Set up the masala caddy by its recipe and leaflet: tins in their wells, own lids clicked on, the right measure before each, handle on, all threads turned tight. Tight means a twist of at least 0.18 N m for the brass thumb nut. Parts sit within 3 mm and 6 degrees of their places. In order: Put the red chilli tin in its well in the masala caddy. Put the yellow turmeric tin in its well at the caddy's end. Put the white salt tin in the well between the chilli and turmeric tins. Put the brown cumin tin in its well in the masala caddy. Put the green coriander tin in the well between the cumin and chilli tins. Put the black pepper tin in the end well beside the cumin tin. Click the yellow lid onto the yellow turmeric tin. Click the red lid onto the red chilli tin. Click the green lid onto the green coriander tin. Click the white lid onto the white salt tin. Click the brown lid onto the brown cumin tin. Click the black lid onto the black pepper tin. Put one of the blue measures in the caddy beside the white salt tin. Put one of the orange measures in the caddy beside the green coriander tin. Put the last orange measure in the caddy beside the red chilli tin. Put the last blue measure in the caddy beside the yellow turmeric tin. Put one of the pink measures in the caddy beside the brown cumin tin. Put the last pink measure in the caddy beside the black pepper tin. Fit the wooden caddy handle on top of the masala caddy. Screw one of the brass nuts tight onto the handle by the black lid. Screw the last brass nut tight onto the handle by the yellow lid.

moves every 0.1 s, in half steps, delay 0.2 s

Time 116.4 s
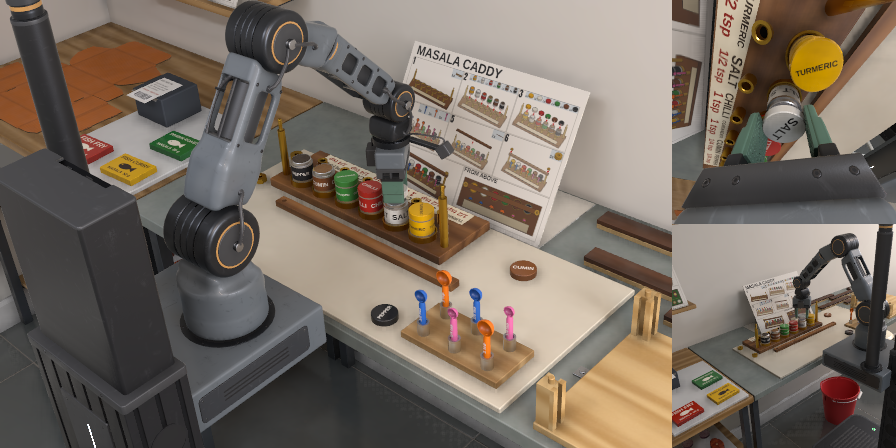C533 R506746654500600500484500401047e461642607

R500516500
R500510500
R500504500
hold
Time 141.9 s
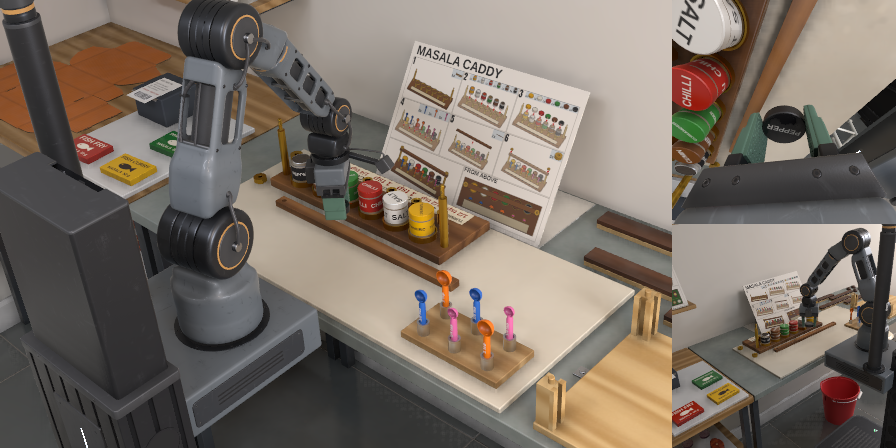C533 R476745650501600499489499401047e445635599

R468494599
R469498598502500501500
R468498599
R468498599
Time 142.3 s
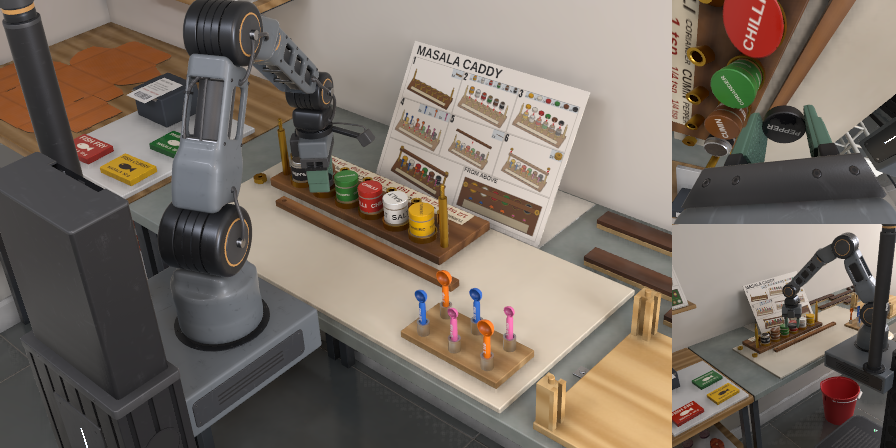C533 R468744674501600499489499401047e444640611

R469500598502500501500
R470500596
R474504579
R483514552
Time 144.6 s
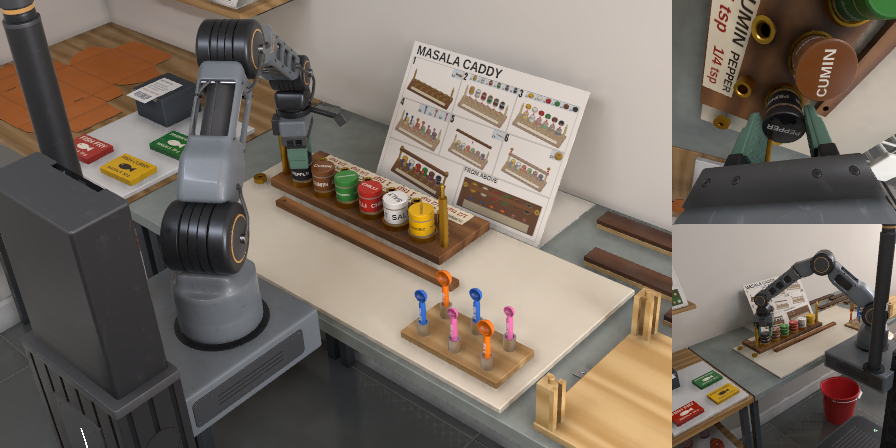C533 R460750701501600500489500401047e443656631

R500522500
R500522500
R500520500
R500512500
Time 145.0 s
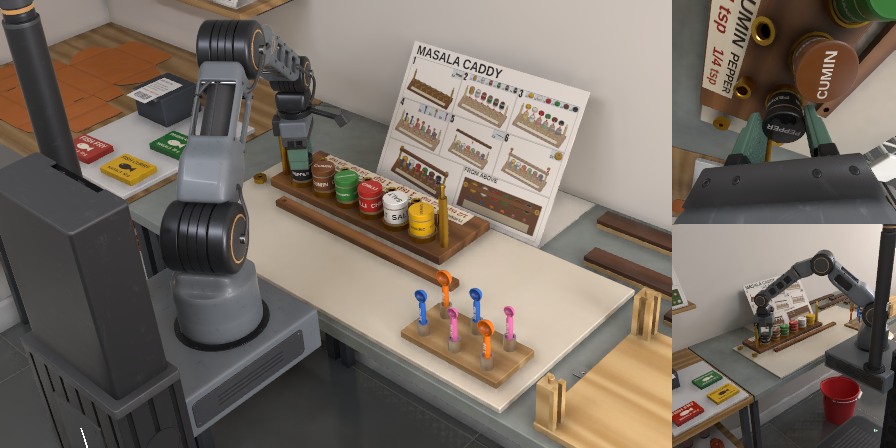C533 R460750701501600500489500401047e443656631

R500504500
R498502499
hold
hold
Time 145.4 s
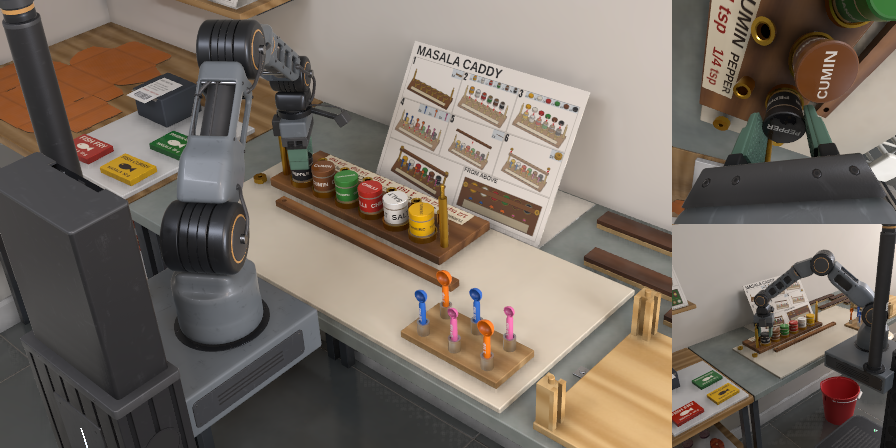C533 R460750701501600500489500401047e443656631

R500502500499500502510
hold
hold
hold
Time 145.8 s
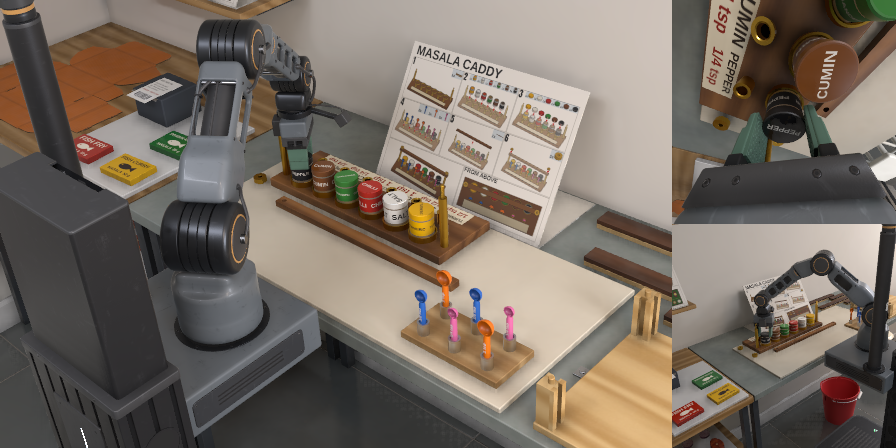C533 R460750701501600500489500401047e443656631

hold
hold
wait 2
R502474497
R505448489
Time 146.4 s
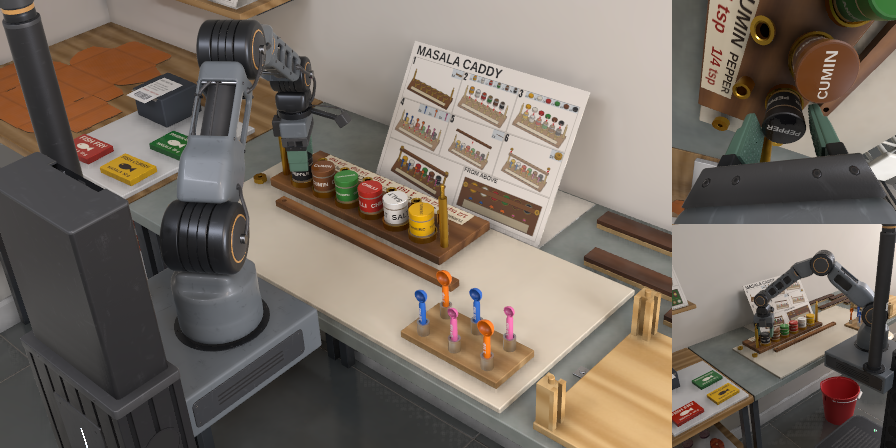C533 R460750701500600500489500401057e443656631

R521446463500506500500
R539458437500512500500
R552474422500514500500
R555488414500514500500
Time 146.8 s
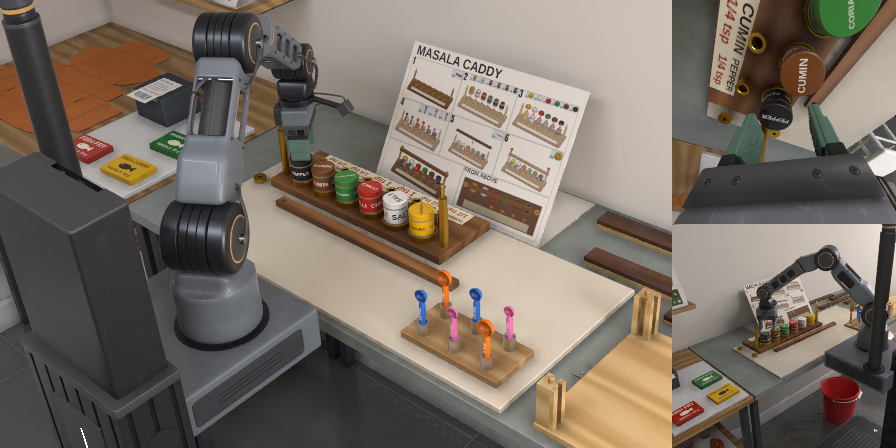C533 R464740693500600500485500401057e444648623

R553496413500514500500
R553496413498514499500
R554496411498514499500
R554496411500514500500
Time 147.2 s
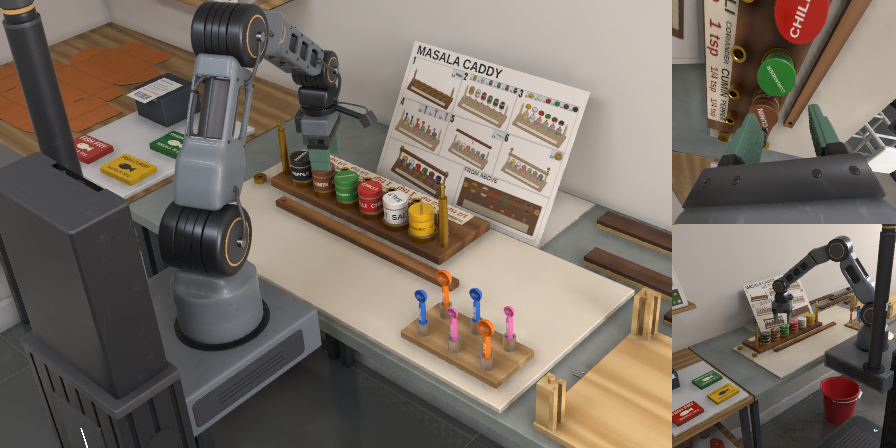C533 R478738671500600500473500404057e447641610

R551496409500516500500
R548496409498516499500
R548496407498514499500
R545496407498514499500
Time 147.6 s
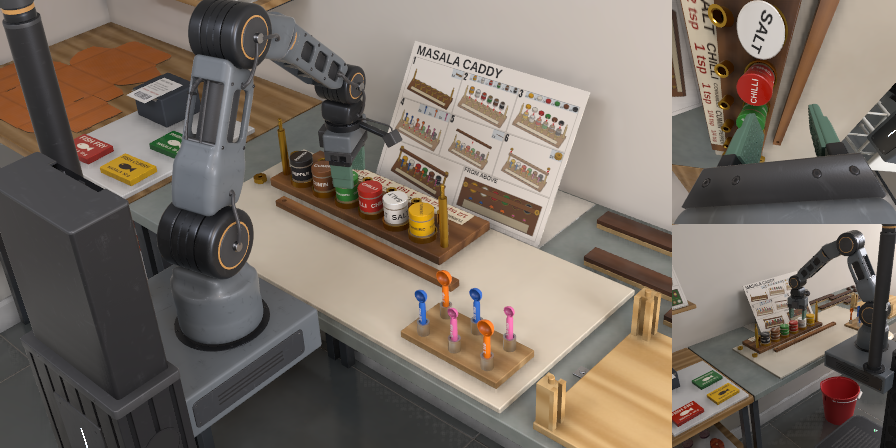C533 R489737651500600500462501408057e448636599

R541496406498514499500
R540496404498514499500
R537496401498514499500
R533496404498514499500
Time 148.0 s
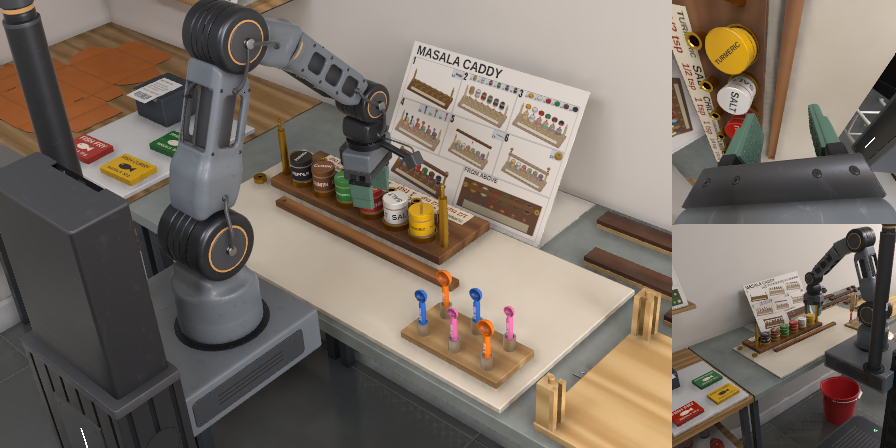C533 R498736630501600500452501412057e447633589

R532496401500516500500
R530496401500516500500
R527496402497514501500
R525496398497514501500
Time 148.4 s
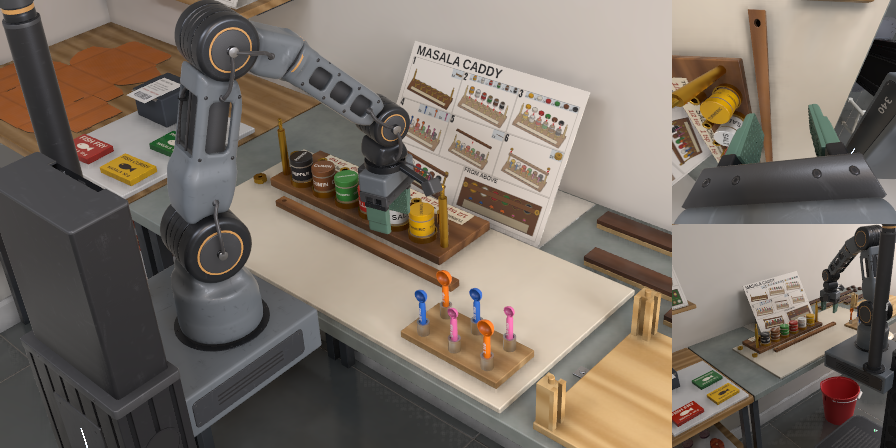C533 R503736611500600501444501417057e445631582

R526496399498514499500
R526496396498514499500
R524498399498514499500
R523498407498514499500
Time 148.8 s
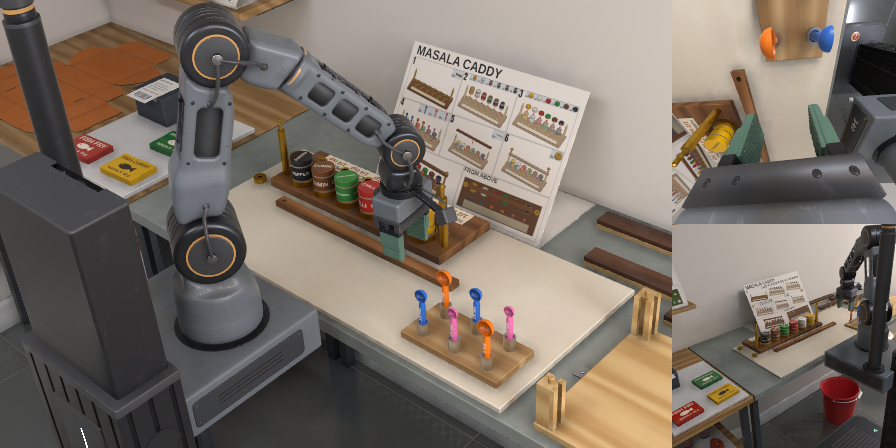C533 R508735589500600501435501424057e444631577

R519508430497510501500
R512516458497506501500
R505512482
hold
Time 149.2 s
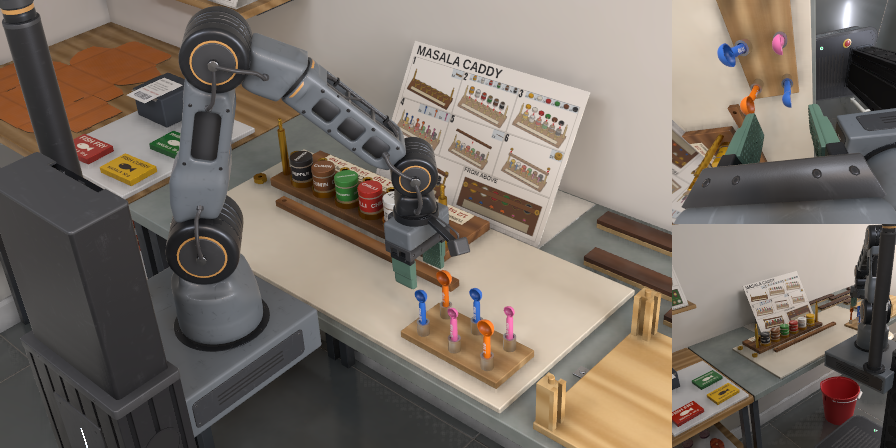C533 R512736574500600500429500429057e448632574

hold
hold
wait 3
R499516502500500500473
R499532502
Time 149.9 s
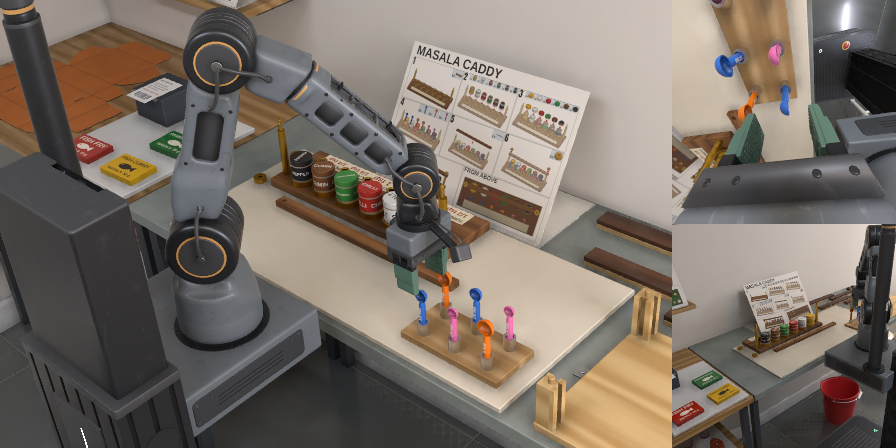C533 R512737573500600500429500429057e448632574

R501536503
R499534502
R500528500
R500522500
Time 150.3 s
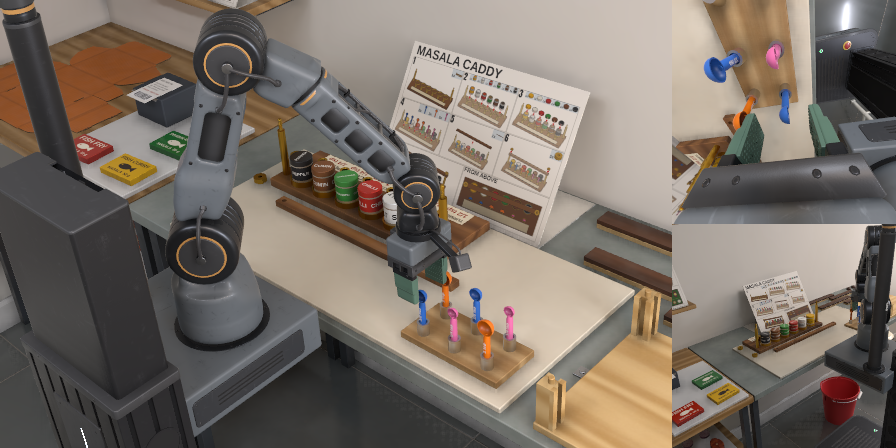C533 R512744573500600500429500429049e453633574

R500512500
hold
R500500500
hold
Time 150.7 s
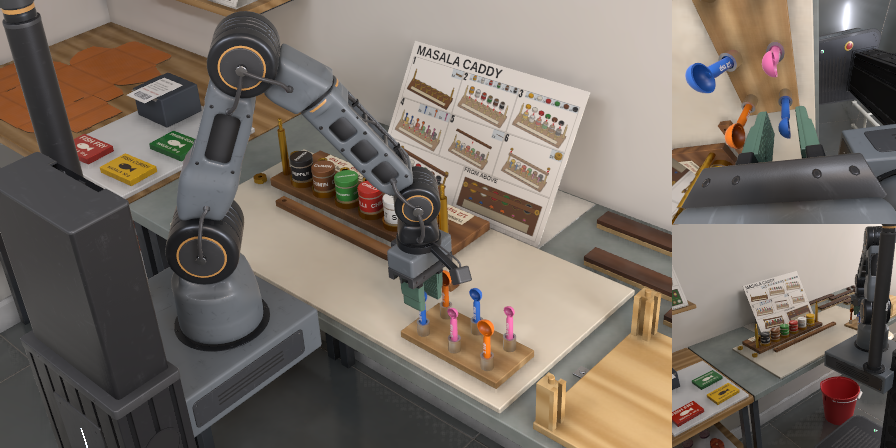C533 R512747573500600500429500429030e456634574

R500500500500500500470
hold
hold
hold
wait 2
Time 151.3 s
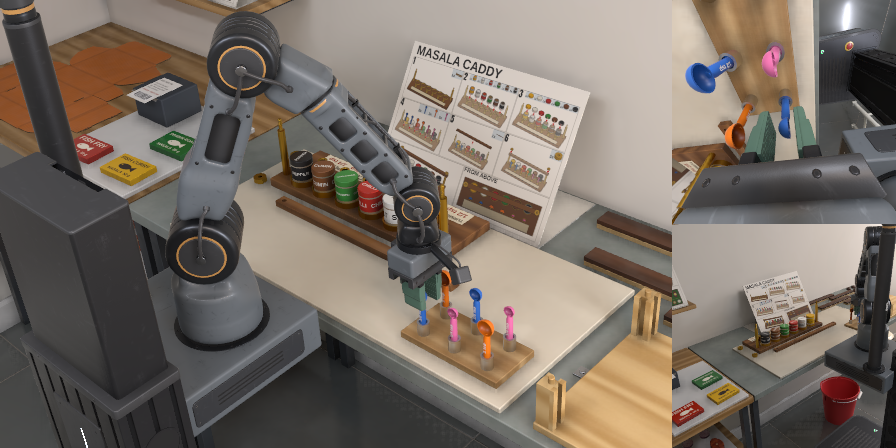C533 R512747573500600500429500429012e456634574

R500496500
R500480500
R500460500
R498450506500494500500
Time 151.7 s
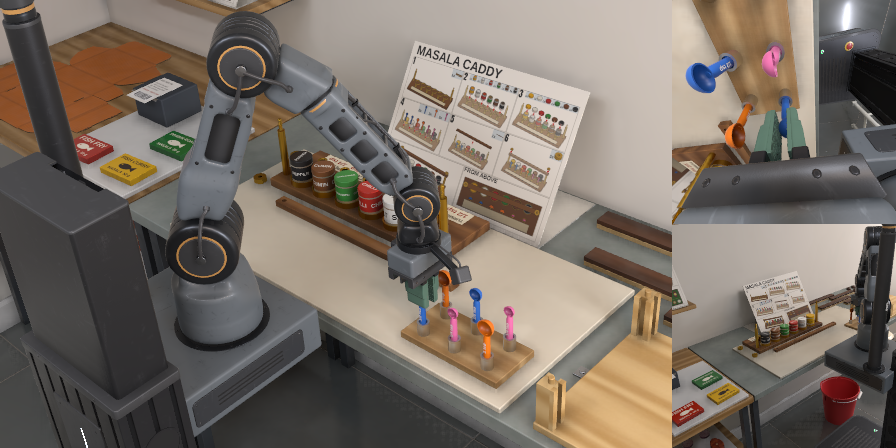C533 R512746573500600500429500429011e454633574

R501448516500486500500
R504456537500466500500
R503466556500444500500
R502474560500432500500
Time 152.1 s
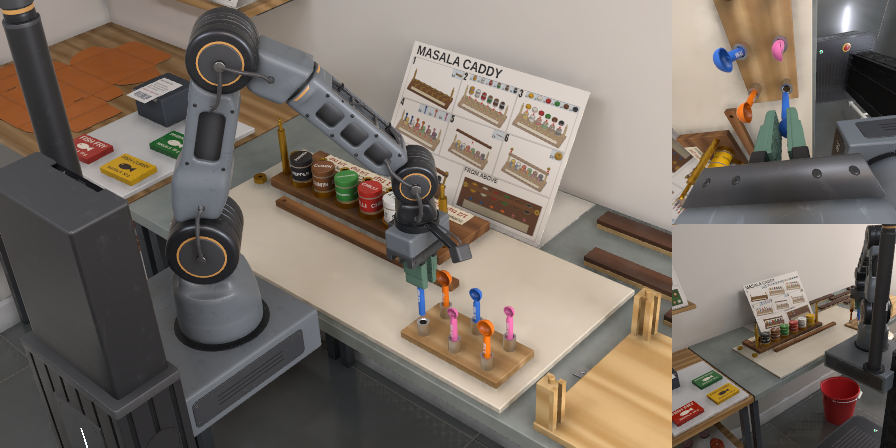C533 R512735576501600500435500424011e446631575

R502480553500432500500
R502486550500434500500
R503488551500432500500
R503488556500432500500
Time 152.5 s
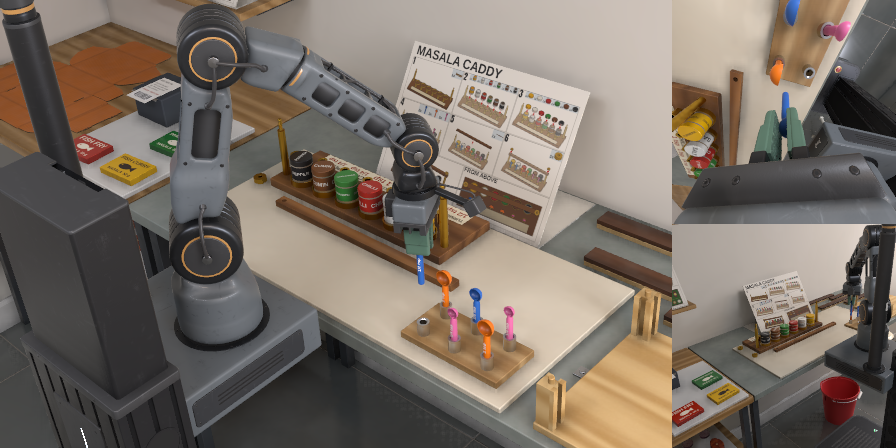C533 R513730590501600500487500401011e444631577

R502490557500432500500
R503492563500432500500
R503494570500432500500
R503496573500434500500
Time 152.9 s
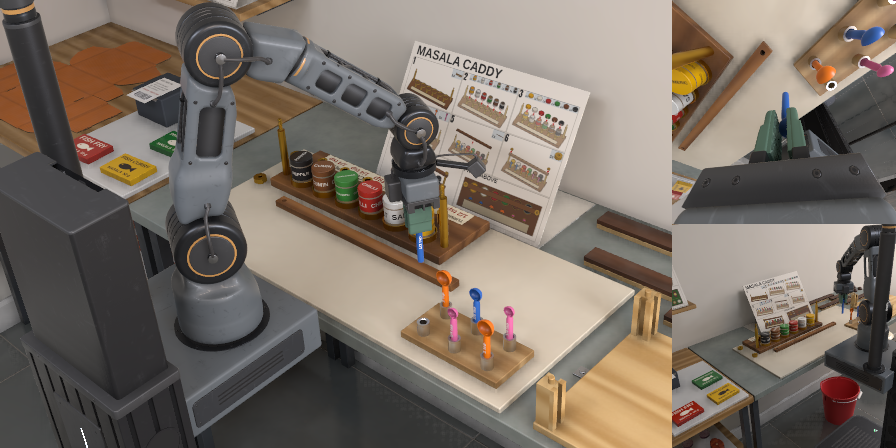C533 R513727603501600500540499408011e446631580

R503498580500432500500
R504498586500432500500
R504498588500432500500
R504500586500432500500
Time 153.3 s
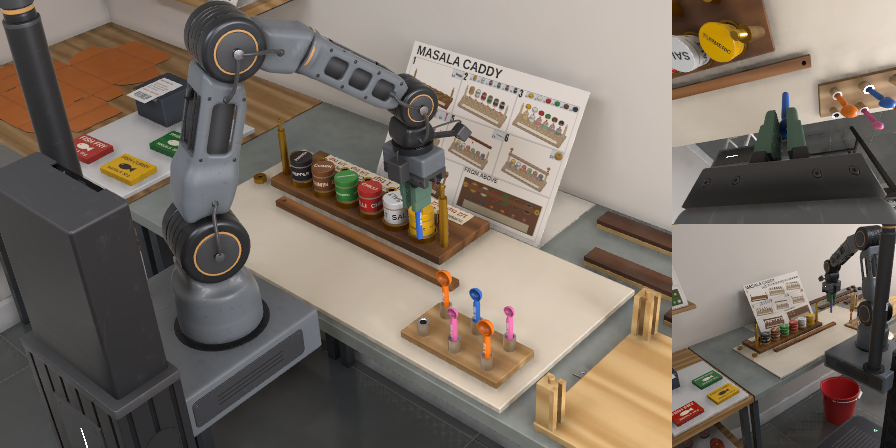C533 R514727618501600499576499435011e450633585

R503500580502432501500
R503500573502434501500
R505500567500434500500
R504502568500432500500
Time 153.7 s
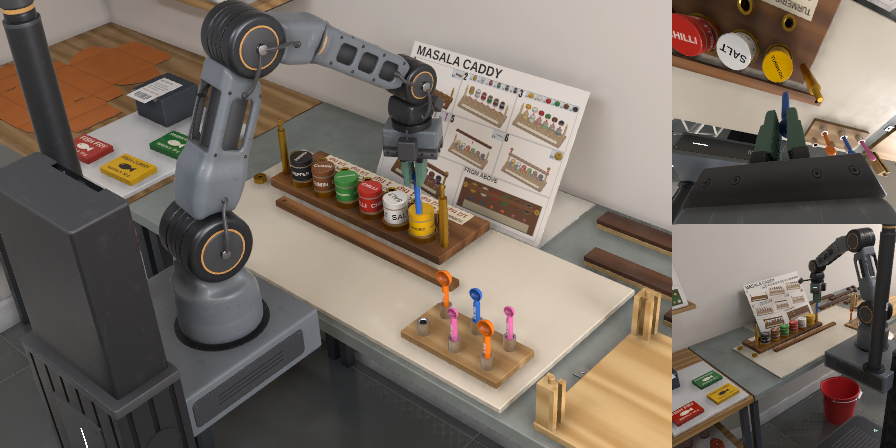C533 R515727636500600499598500482011e455636593

R502502567501432498500
R502502564501432498500
R503506563500434500500
R503520556500440500500
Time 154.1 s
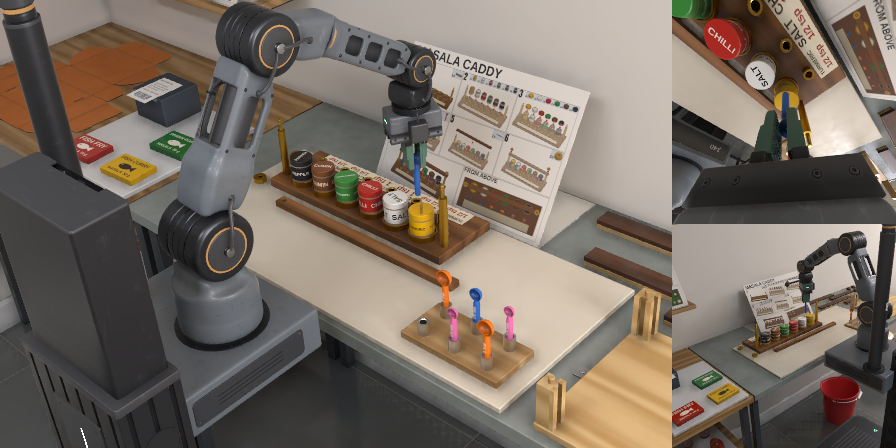C533 R515727652501600500594500535011e459641601

R502534546500452500500
R502542528501472498500
R501542513
R499526504
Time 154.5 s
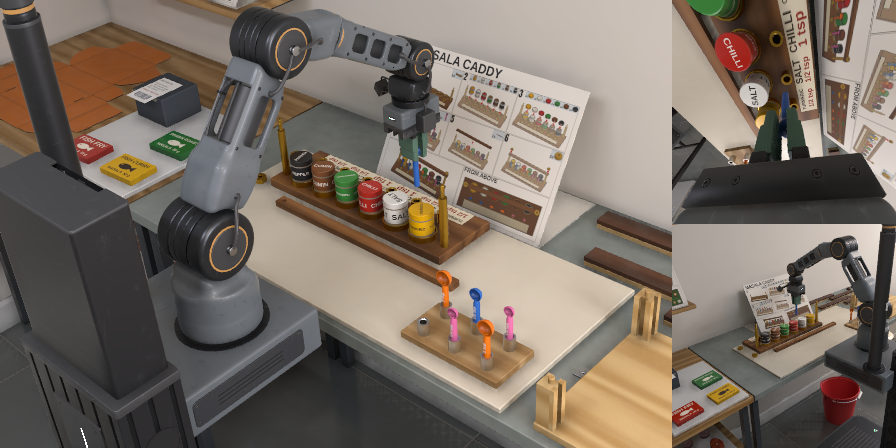C533 R516732663500600499572500570011e463646609

hold
hold
hold
hold
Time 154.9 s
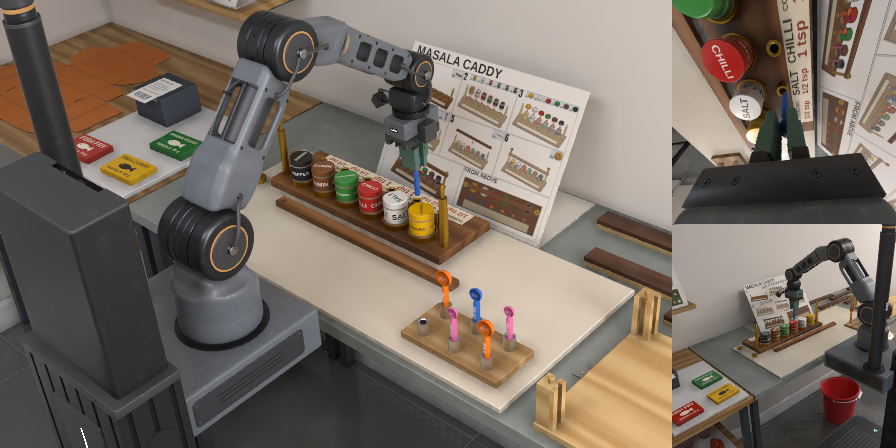C533 R516737664501600500571499570011e464647610

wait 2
R498506496
R495512494
R495514497
R497516501
R500524500
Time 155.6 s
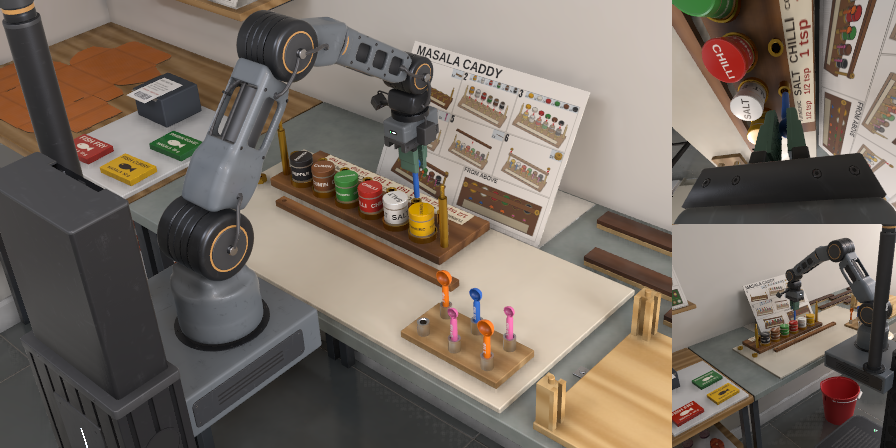C533 R515739663501600500571499570011e464647610

R500528500
R500526500
R500520500
hold
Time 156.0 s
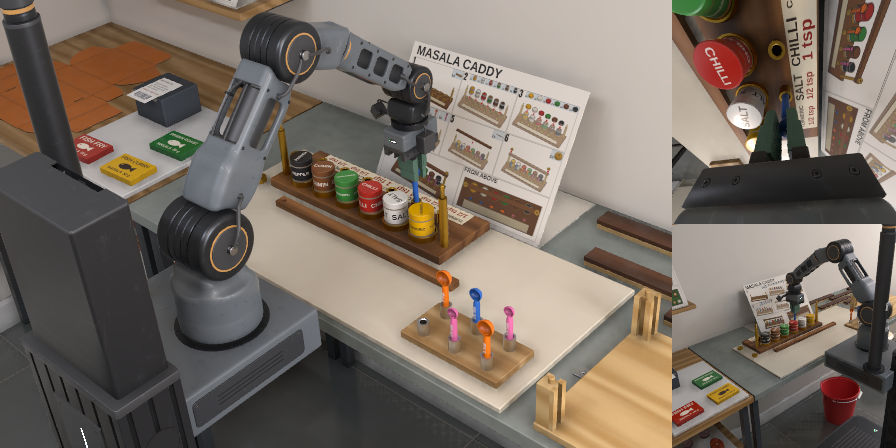C533 R515744663501600500571500570011e466649612

R501504498
hold
hold
R500502500499500502519
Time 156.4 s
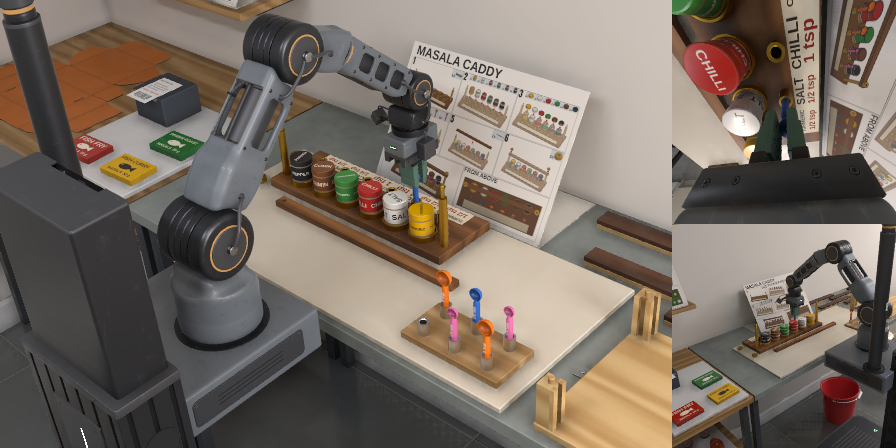C533 R515746663501600500571499570011e466650612

hold
R500502500500500500500
hold
hold
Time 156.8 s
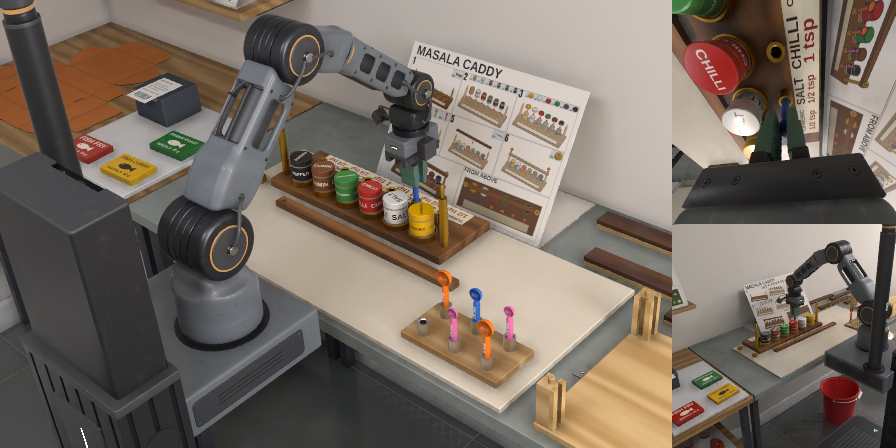C533 R515746663500600500571500570011e466650612

hold
hold
hold
hold
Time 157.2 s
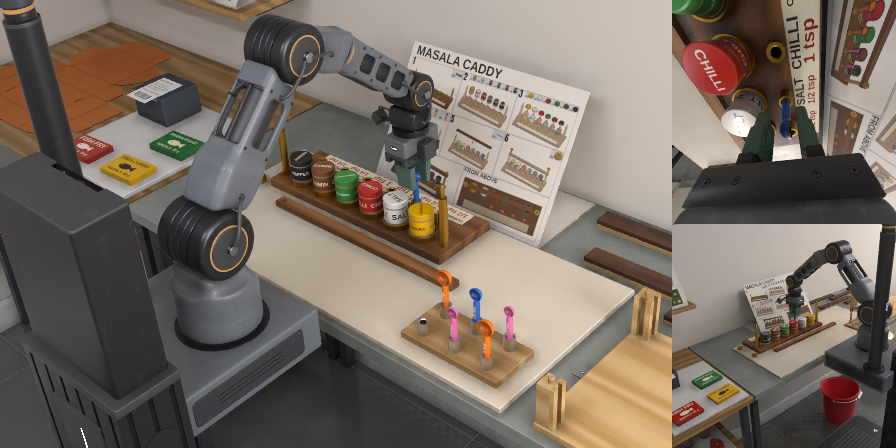C533 R515746663500600500571500570030e466650612

hold
R498472499
R497444493
R493436468
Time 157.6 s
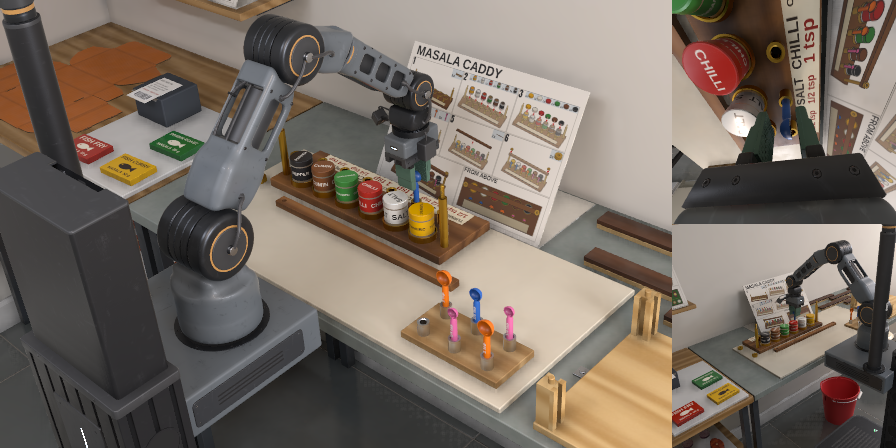C533 R515745663500600500571500570030e465649611

R489444439
R486466415
R485490402
R494500396
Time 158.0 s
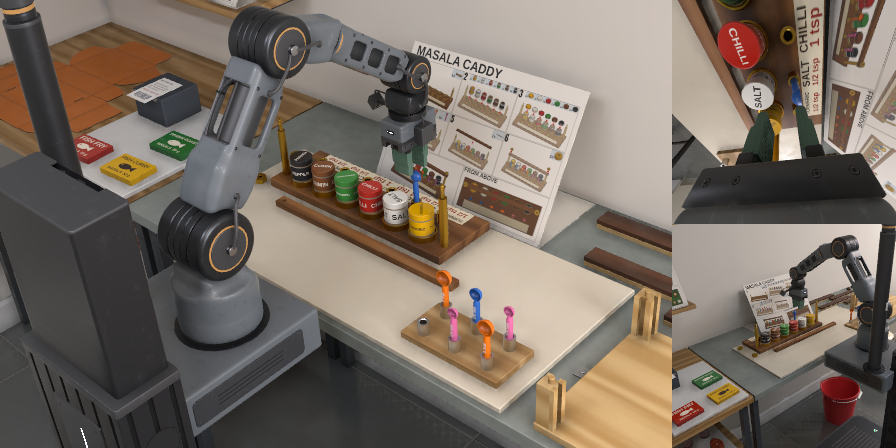C533 R513732651501600500571499570030e459640601

R503502395
R511502396
R517502395
R523502397
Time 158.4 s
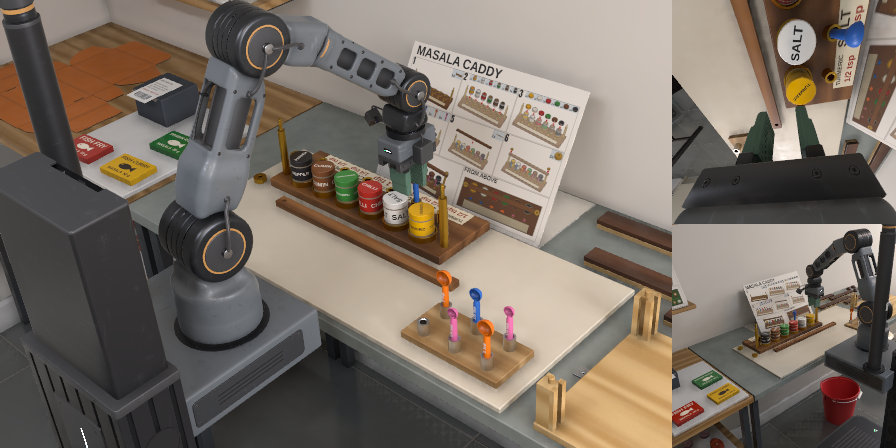C533 R512732631500600501571499570030e454635590

R526502396498500499500
R530502397
R531502400
R533502396
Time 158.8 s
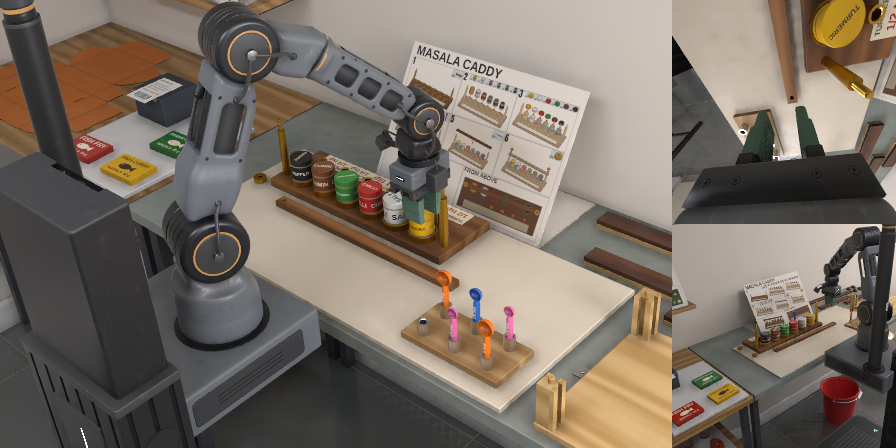C533 R518733605500600501571499570030e453634582

R534502399
R534502399
R534502399
R535502397
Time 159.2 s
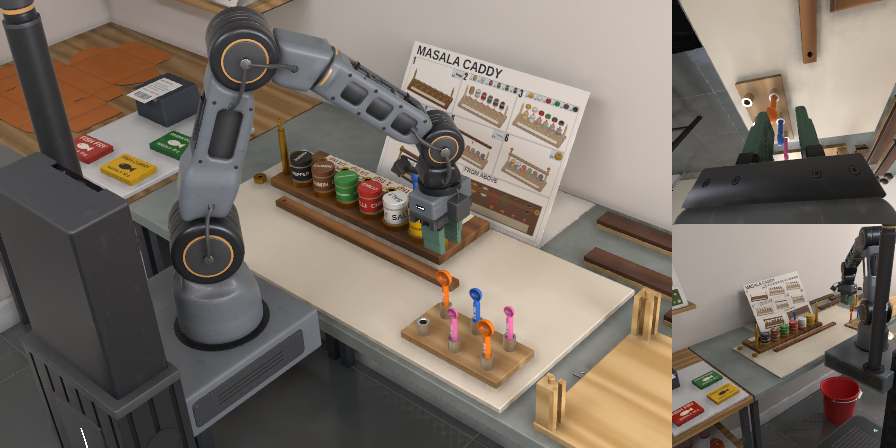C533 R525733583500600501571499570030e456634576

R534502399
R534502399
R532504405
R523512428
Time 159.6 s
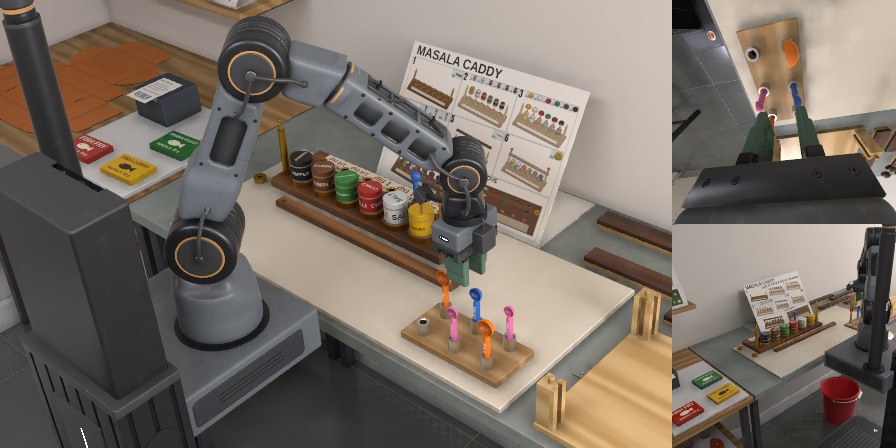C533 R531733564500600501571499570030e462637570

R515518457
R508514481
hold
R500500500498500499500
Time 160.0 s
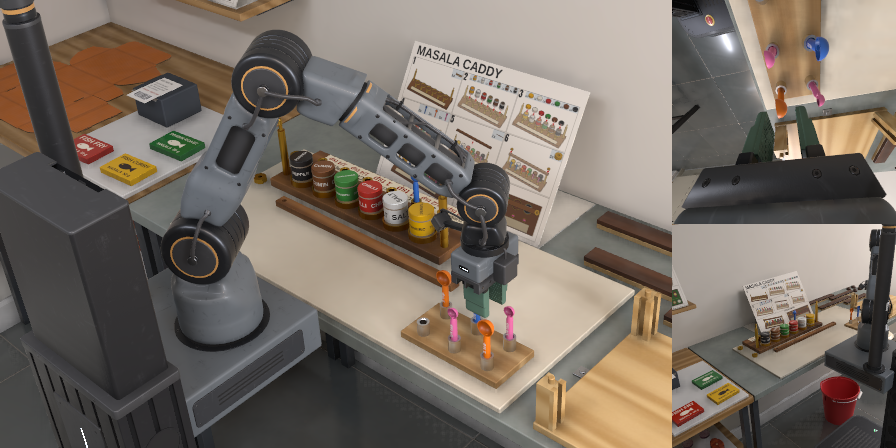C533 R535736550500600501571499570030e467639566

hold
hold
hold
hold
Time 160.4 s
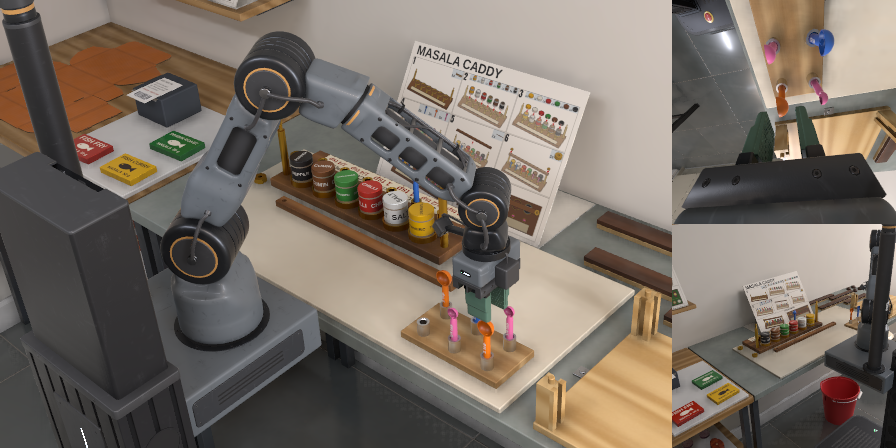C533 R535736550501600500571500570030e466639566

R500516500
R500532500
R500538500
R498534499
R497528501
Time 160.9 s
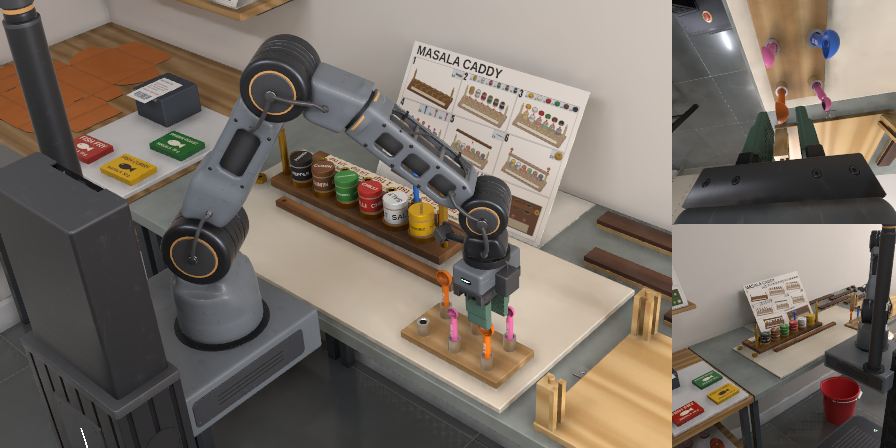C533 R535743550501600500571500570030e469641565

R500522500
R500512500
R500504500
hold
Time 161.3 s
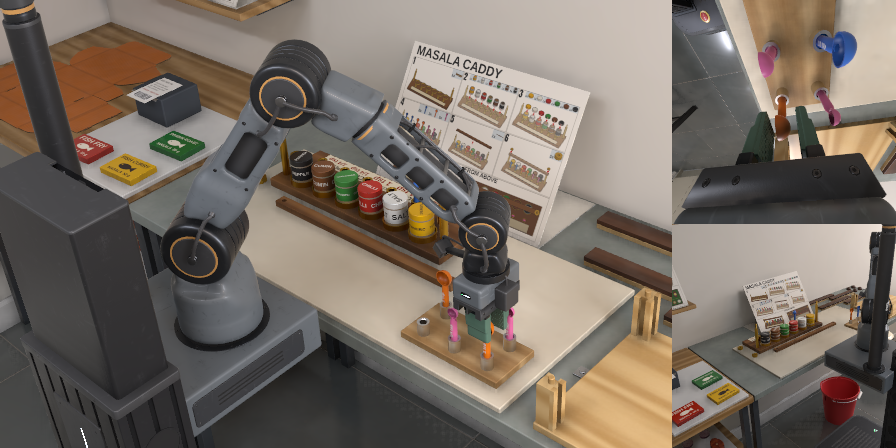C533 R535747550501600500571500570030e472642565

hold
R500500500500500500470
hold
hold
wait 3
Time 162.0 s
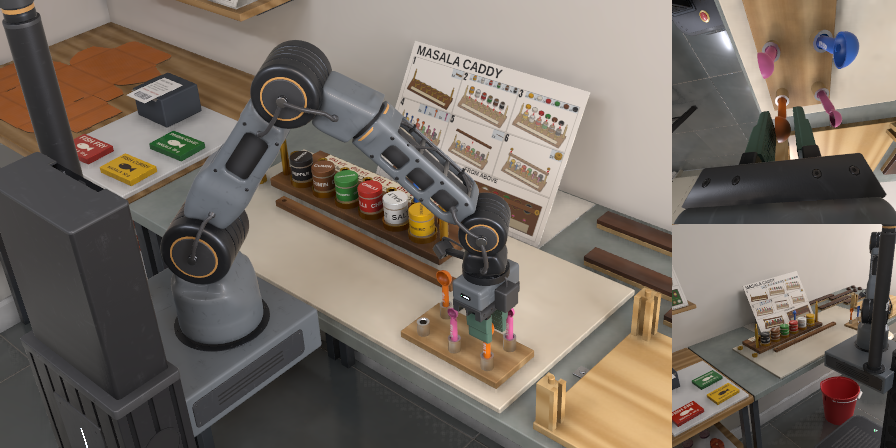C533 R535747550501600500571500570014e472642565

hold
hold
R500488500
R500468500
R499450502
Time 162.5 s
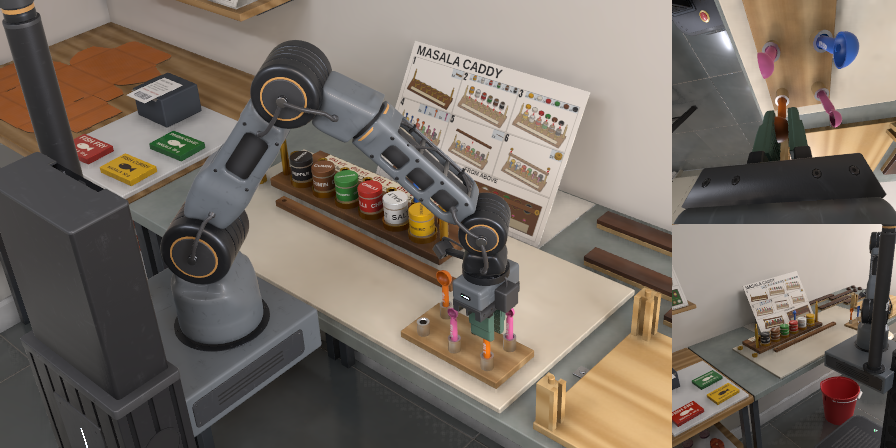C533 R535746550501600500571500570013e471642565

R499440504
R495432518500510500500
R486426541502526501500
R479428566502544501500
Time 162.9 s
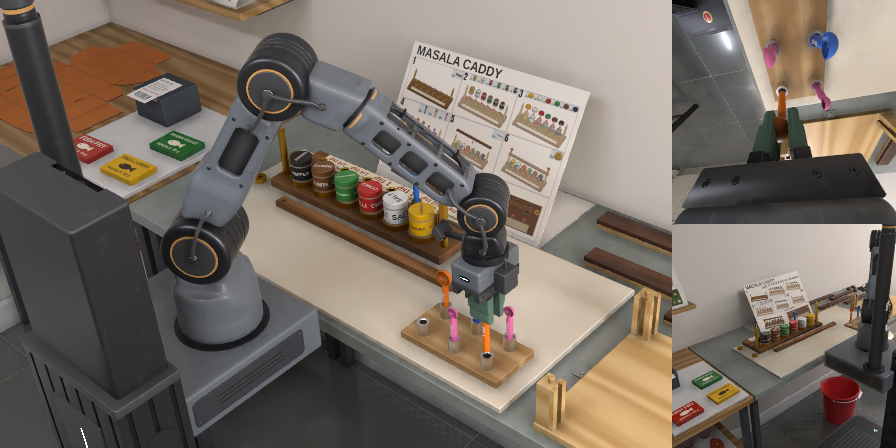C533 R535735551501600500572499570013e464638567

R475444582502556501500
R473460588502562501500
R472470585502568501500
R473476588502570501500
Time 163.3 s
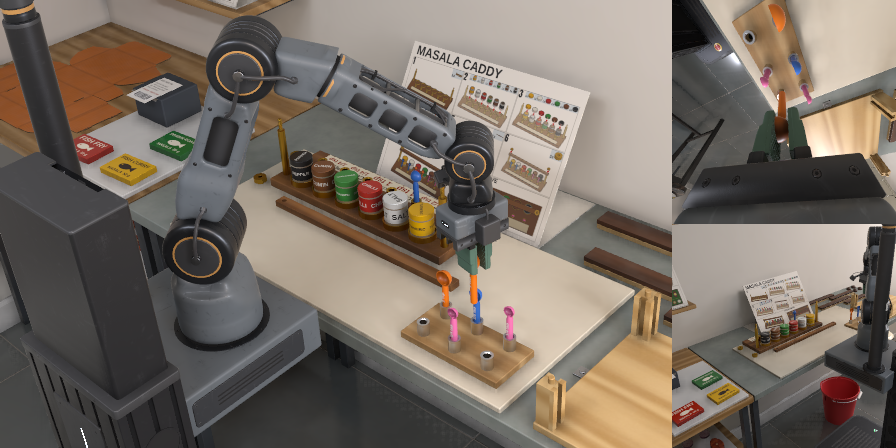C533 R529720568501600500594499535013e453633573

R471484592502568501500
R469490598502568501500
R469494600503568502500
R468500602503566502500
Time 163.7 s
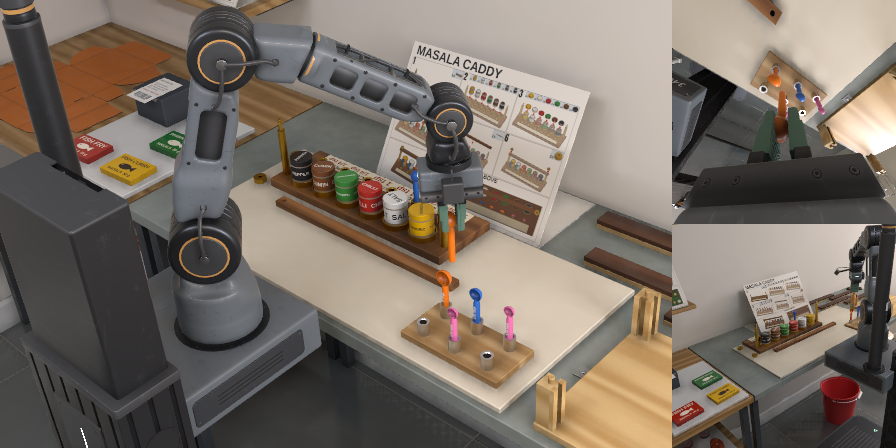C533 R524716586501600499599499489013e446631577

R467504604502562501500
R467508604502558501500
R470512603503556499500
R470514603503558499500
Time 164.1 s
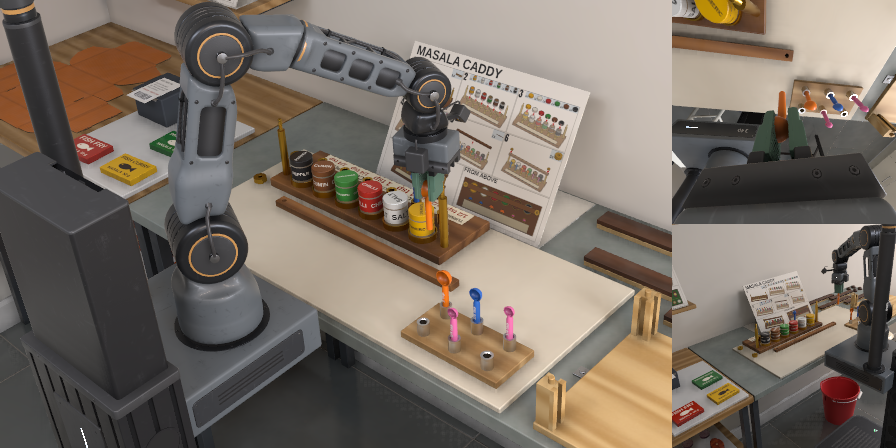C533 R516716611500600499579499438013e445631581

R467514604502564501500
R467514604502568501500
R469516605502568501500
R469516605502568501500
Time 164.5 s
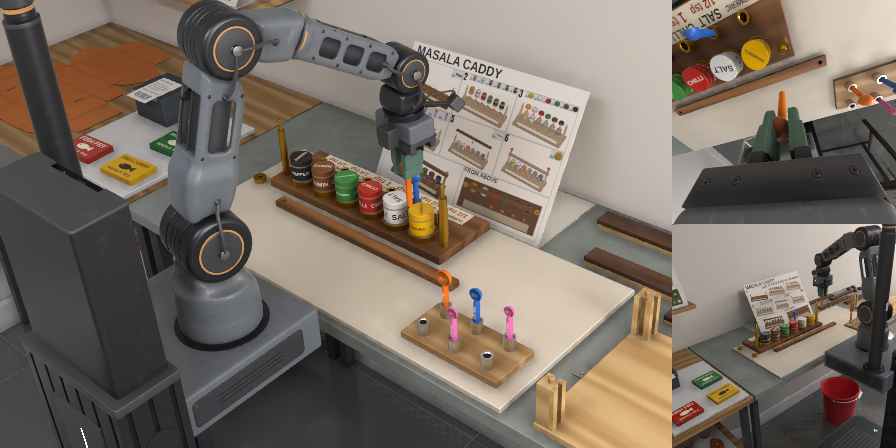C533 R509719634501600499541499409013e448633588

R467516604503568499500
R467516604503568499500
R467516604502568501500
R469516605502568501500
